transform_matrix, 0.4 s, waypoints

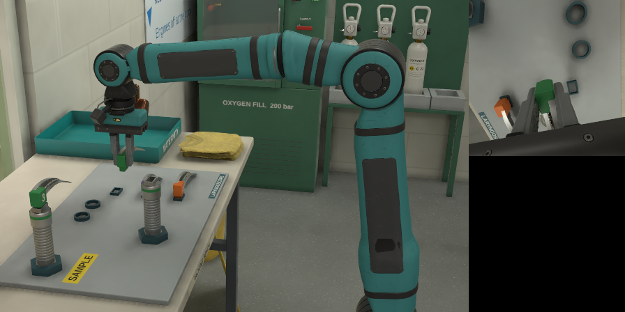R 690 -9 128, 0 0 -100, 100 6 0, 20. Camera 95 1266 701, 23 -90 -38, -97 -25 1
matrix: -0.063 0.998 -0.002 0.690 0.998 0.063 -0.004 -0.009 -0.004 -0.002 -1.000 0.128; gripper: 0.020

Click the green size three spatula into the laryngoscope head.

matrix: -0.038 0.999 0.001 0.603 0.999 0.038 0.001 0.086 0.001 0.001 -1.000 0.190; gripper: 0.000
